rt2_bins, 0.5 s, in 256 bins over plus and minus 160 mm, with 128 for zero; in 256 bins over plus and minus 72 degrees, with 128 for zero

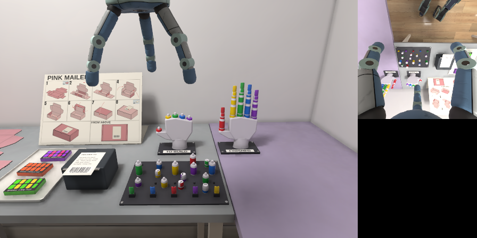R 343 -46 349, 0 0 -100, 0 100 0, 142, tips 0 -82 147, 71 41 147, -71 41 147. Base. Camera 68 -275 400, 80 48 -36, 51 -86 -3

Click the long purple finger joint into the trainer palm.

0 128 128 128 128 128 128 0 128 128 128 128 128 128 128 128 128 196 129 128
